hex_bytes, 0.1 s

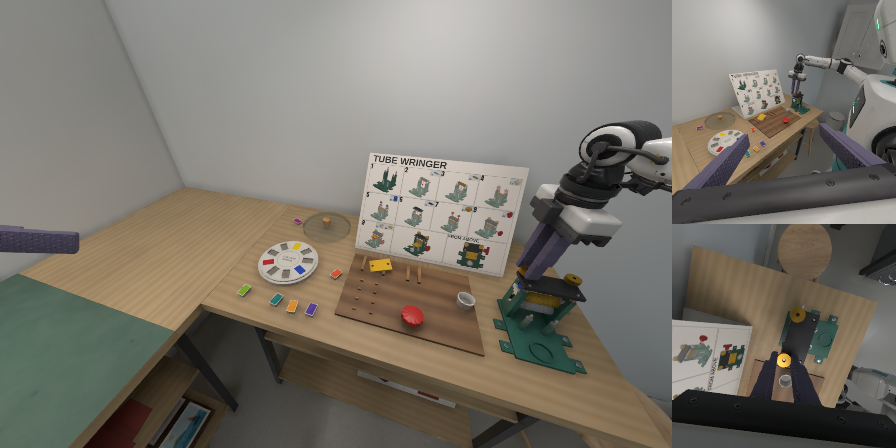R 411 355 332, 0 100 0, -17 0 -99, 23. L -278 147 134, 86 38 35, 46 -25 -85, 128. Base. Camera 489, 0 58 81, 100 0 0

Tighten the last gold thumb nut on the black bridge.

800800800800800848FFF800800800800800800000800800800
